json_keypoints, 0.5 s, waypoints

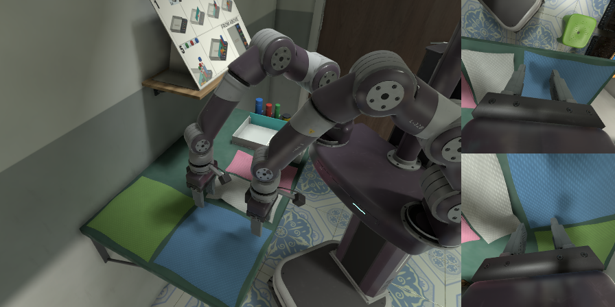R 500 -184 68, 0 0 -100, 78 63 0, 50. L 384 -28 69, -1 0 -100, 78 63 0, 50. Base. Camera 626 371 704, -28 -72 -64, -93 37 -1
{"right": {"points": [499.6, -183.9, 188.0, 472.4, -205.5, 67.9, 526.9, -161.7, 68.1]}, "left": {"points": [385.1, -28.4, 188.8, 411.5, -6.2, 68.7, 356.8, -50.1, 69.0]}, "base": [0.0, 0.0, 0.000]}

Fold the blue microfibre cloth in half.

{"right": {"points": [499.1, -182.3, 188.6, 472.1, -204.0, 68.5, 526.6, -160.1, 68.7]}, "left": {"points": [384.6, -26.8, 189.0, 411.2, -4.6, 68.9, 356.4, -48.5, 69.2]}, "base": [68.4, 40.1, 0.020]}
